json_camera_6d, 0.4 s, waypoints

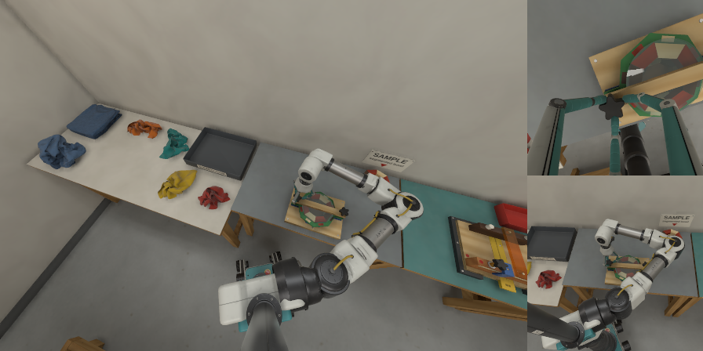R 188 120 984, 1 49 87, 36 81 -46, 33, tips 0 -23 198, 20 11 199, -20 11 199. Base. Camera 1044, -1 -50 -87
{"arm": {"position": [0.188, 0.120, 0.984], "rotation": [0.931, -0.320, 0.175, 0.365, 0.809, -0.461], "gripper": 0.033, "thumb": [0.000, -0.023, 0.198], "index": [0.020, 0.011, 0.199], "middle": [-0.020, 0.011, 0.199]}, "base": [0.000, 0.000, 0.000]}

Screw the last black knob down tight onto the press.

{"arm": {"position": [0.184, 0.124, 0.982], "rotation": [0.765, 0.557, -0.324, -0.644, 0.666, -0.377], "gripper": 0.018, "thumb": [0.000, -0.018, 0.197], "index": [0.011, 0.008, 0.197], "middle": [-0.014, 0.007, 0.197]}, "base": [0.000, 0.000, 0.000]}
